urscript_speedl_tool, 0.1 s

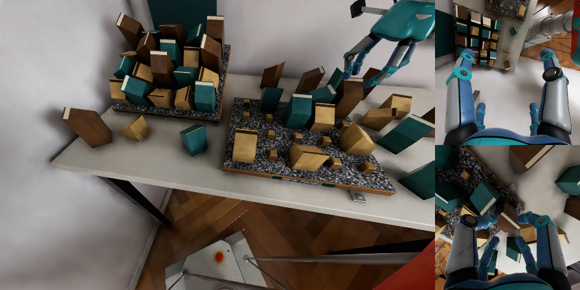R 337 155 339, -2 100 1, 98 2 -18, 46, tips 0 -30 122, 30 0 122, 0 29 123, -30 0 122. L -157 -236 260, 0 100 0, 76 0 -65, 126, tips 0 73 123, 73 0 123, 0 -73 123, -73 0 123. Base. Head -23 50. Camera 279, 0 77 64, 100 0 0

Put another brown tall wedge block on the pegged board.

speedl(in_tool([0.167, 0.137, -0.041, 0.00, 0.03, 0.74]), a=5) # right
rq_move(152) # right
set_thumb([0.000, -0.015, 0.011]) # right
set_index([0.009, 0.000, 0.000]) # right
set_middle([0.000, 0.000, 0.000]) # right
set_ring([0.000, 0.000, 0.000]) # right
speedl(in_tool([0.000, 0.000, 0.000, 0.00, 0.00, 0.00]), a=5) # left
rq_move(0) # left
set_thumb([0.000, 0.000, 0.000]) # left
set_index([0.000, 0.000, 0.000]) # left
set_middle([0.000, 0.000, 0.000]) # left
set_ring([0.000, 0.000, 0.000]) # left
set_base([0.000, 0.000, 0.00])
set_head([0.00, 0.00])
